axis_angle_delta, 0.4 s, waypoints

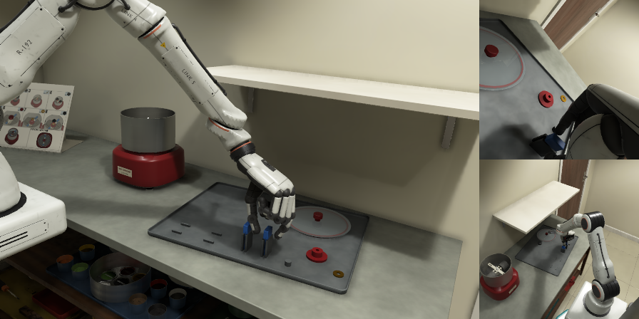R 511 -435 875, -17 -4 -98, 23 -97 0, 18, tips 21 39 176, 22 96 177, 9 61 103, -14 57 92, -30 55 84. Base. Camera -279 -826 1355, 81 49 -32, 54 -84 5

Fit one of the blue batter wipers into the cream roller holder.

position: 0.0 0.0 0.1; rotation: -0.72 -0.66 0.21 0.1; gripper: 1.3; thumb: 0.0 0.4 0.1; index: 0.0 -0.4 0.1; middle: 0.0 0.0 0.2; ring: 0.0 0.0 0.1; little: 0.0 0.0 0.1
base: 0.0 0.0 0.0
